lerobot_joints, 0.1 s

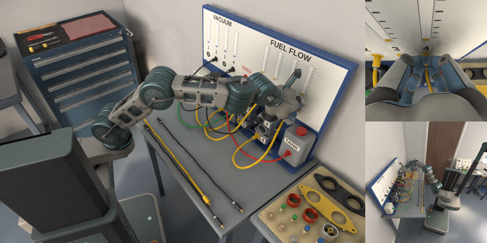R joints 91 27 41 59 -40 34 126, -67 -787 220, 22 -71 -67, -81 24 -53, 8, tips 0 -10 159, 10 0 159, 0 17 157, -17 0 157. Torso joints 550. Base. Camera -591 -283 800, 70 -14 -70, -26 -96 -7
{"j1.pos": 91.3, "j2.pos": 26.8, "j3.pos": 41.3, "j4.pos": 58.8, "j5.pos": -40.0, "j6.pos": 34.5, "j7.pos": 126.4, "grip.pos": 5, "thumb_x.pos": 0.0, "thumb_y.pos": -9.6, "thumb_z.pos": 159.1, "index_x.pos": 9.5, "index_y.pos": 0.0, "index_z.pos": 159.4, "middle_x.pos": 0.0, "middle_y.pos": 17.3, "middle_z.pos": 157.1, "ring_x.pos": -16.9, "ring_y.pos": 0.0, "ring_z.pos": 157.4, "t1.pos": 549.7, "forward.pos": 0.0, "left.pos": 0.0, "turn_left.pos": 0.0}

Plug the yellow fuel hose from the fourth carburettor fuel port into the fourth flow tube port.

{"j1.pos": 91.5, "j2.pos": 25.3, "j3.pos": 43.2, "j4.pos": 56.5, "j5.pos": -39.6, "j6.pos": 33.6, "j7.pos": 126.8, "grip.pos": 0, "thumb_x.pos": 0.0, "thumb_y.pos": -1.0, "thumb_z.pos": 154.7, "index_x.pos": -3.0, "index_y.pos": 0.0, "index_z.pos": 153.0, "middle_x.pos": 0.0, "middle_y.pos": 8.1, "middle_z.pos": 153.8, "ring_x.pos": -8.1, "ring_y.pos": 0.0, "ring_z.pos": 153.7, "t1.pos": 549.7, "forward.pos": 0.0, "left.pos": 0.0, "turn_left.pos": 0.0}
